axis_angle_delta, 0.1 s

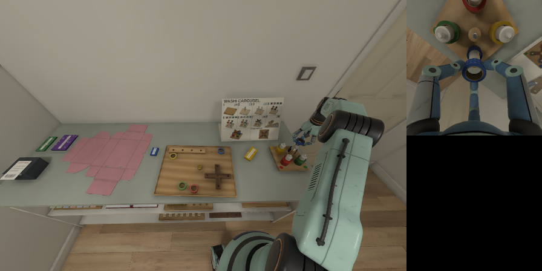R 497 -458 136, 0 0 -100, 99 15 0, 39, tips 0 -27 146, 24 14 146, -24 14 146. Base. Head -8 48. Camera 47 199 766, 67 -9 -74, -13 -99 0

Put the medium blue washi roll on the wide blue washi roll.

position: 0.0 0.0 0.0; gripper: 2.4; thumb: 0.0 1.1 -0.4; index: -1.5 -0.7 -0.6; middle: 1.4 -1.0 -0.7
base: 0.0 0.0 0.0
